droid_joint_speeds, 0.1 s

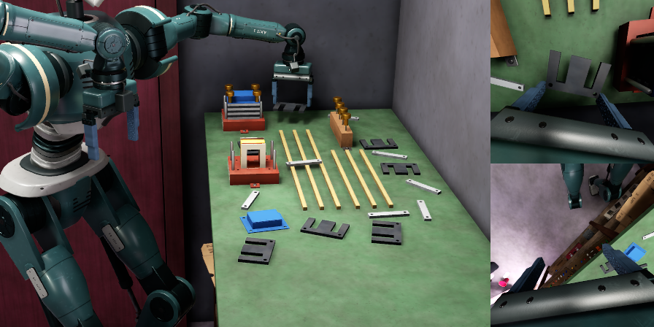R joints -20 133 43 134 -51 72 -118, 291 -198 1051, 0 0 -100, 0 100 0, 110. L joints 99 105 -110 64 -88 79 -114, 200 742 856, 0 1 -100, -96 -29 0, 96. Torso joints 360. Base. Camera 1258 -1295 1623, -47 79 -39, 86 52 0

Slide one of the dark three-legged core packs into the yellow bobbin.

[-0.06, 0.01, -0.05, 0.06, -0.09, -0.10, 0.04, 0.00, 0.36, 0.32, 0.40, 0.76, -0.45, 0.65, 0.61, 0.25, 0.035, 0.000, 0.000, 0.00]
